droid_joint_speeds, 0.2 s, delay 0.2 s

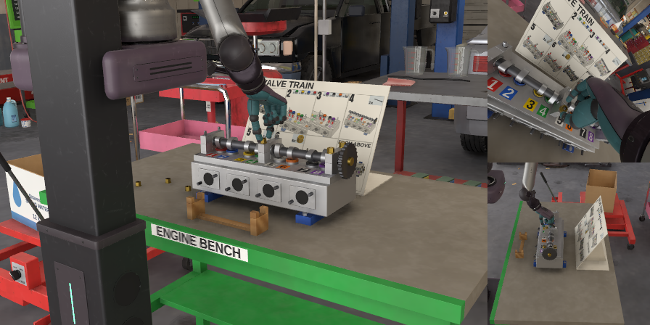R joints -25 64 -34 133 -22 -53 38, 410 -39 179, 0 -2 -100, 100 -1 0, 13, tips 15 27 124, 15 67 125, 6 43 74, -10 40 66, -22 39 60. Torso joints 915. Base. Camera -735 -825 499, 77 57 -27, 59 -81 -3

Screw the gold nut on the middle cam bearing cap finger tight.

[0.08, 0.28, -0.34, -0.72, -1.50, -0.63, -0.83, 0.86, 0.000, 0.000, 0.000, 0.000, 0.000, 0.000, 0.000, 0.000, 0.000, 0.000, 0.000, 0.000, 0.000, 0.000, 0.000, -0.001, 0.000, 0.000, 0.00]
